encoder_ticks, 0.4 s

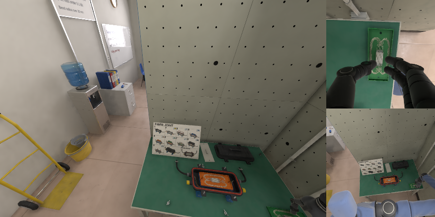R joints 76 93 -113 107 -54 -10 -79, 401 -720 72, 0 0 -100, -100 1 0, 20, tips 0 -22 177, 15 21 178, -15 20 178. Torso joints 897. Base. Camera 140 1 930, 81 12 -57, 14 -99 -1
2916,3111,757,3269,1432,1937,1154,20,0,-22,177,15,21,178,-15,20,178,897,0,0,2048

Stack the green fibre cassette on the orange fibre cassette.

2900,3094,747,3253,1459,1937,1153,20,0,-23,177,15,21,178,-15,21,178,897,0,0,2048
